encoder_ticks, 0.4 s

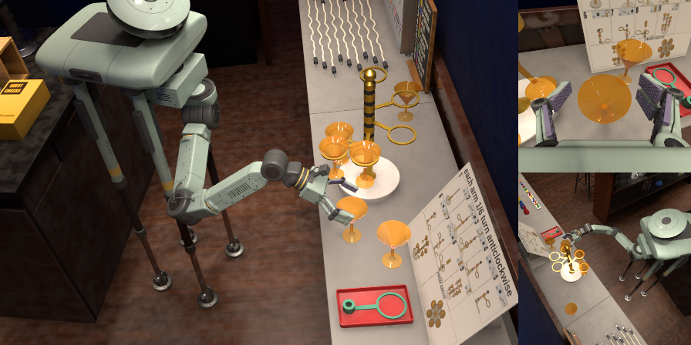R joints 79 72 -58 107 -111 66 11, 827 -242 1003, 86 11 -50, 13 -99 0, 104. Torso joints 600. Base. Camera 1136 -1261 2209, -36 62 -70, 91 39 -12
2944,2871,1388,3260,779,2799,2168,104,600,0,0,2048

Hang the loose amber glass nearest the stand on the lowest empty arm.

2948,2850,1370,3263,761,2785,2162,104,600,0,0,2048
